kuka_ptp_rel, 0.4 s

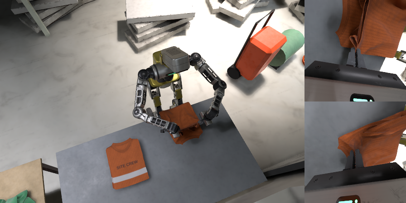R joints 72 29 -61 79 82 -101 -43, 510 -131 923, -8 21 -97, -100 1 8, 4. L joints 74 23 -63 77 82 -100 -39, 509 89 923, -8 -21 -97, -100 -1 9, 4. Torso joints 374. Base. Camera 927 -420 2430, -44 13 -89, 35 94 -4

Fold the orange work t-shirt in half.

R: PTP_REL {A1 -0.67, A2 -7.29, A3 -2.25, A4 -17.87, A5 0.37, A6 -1.12, A7 -8.56}
R: GRIP(0.0)
L: PTP_REL {A1 -1.14, A2 -6.93, A3 -1.59, A4 -18.09, A5 1.07, A6 -0.75, A7 -9.27}
L: GRIP(0.0)
